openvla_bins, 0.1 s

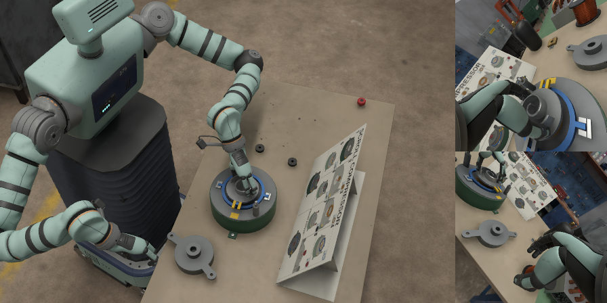R -216 261 1322, 4 61 80, 98 11 -13, 45, tips 13 11 104, 18 69 105, 3 68 105. L 39 90 1513, 4 61 79, -54 -65 53, 59, tips 13 -6 105, 18 -77 106, 4 -78 105. Base. Camera 1367, -4 -61 -79

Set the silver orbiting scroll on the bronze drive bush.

135 126 134 128 135 137 186 128 128 128 128 128 128 128 128 128 128 128 128 128 128 128 190 128 129 128 128 127 128 128 127 128 128 128 128
